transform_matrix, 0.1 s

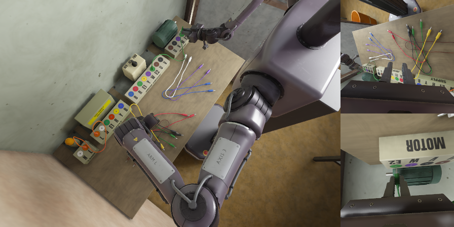R 537 -230 910, 87 0 -50, 0 100 0, 11. L 304 363 1103, -4 -50 -87, 19 85 -50, 24. Base. Camera 173 486 1939, 11 -23 -97, -81 -59 5
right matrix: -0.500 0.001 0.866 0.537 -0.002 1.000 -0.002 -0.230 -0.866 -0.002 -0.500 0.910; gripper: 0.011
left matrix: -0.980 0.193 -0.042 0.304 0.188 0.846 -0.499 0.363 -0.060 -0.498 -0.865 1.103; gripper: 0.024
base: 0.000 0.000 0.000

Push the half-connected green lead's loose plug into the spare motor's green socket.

right matrix: -0.500 0.000 0.866 0.537 -0.003 1.000 -0.001 -0.230 -0.866 -0.003 -0.500 0.904; gripper: 0.000
left matrix: -0.980 0.193 -0.042 0.304 0.188 0.846 -0.500 0.363 -0.060 -0.498 -0.865 1.103
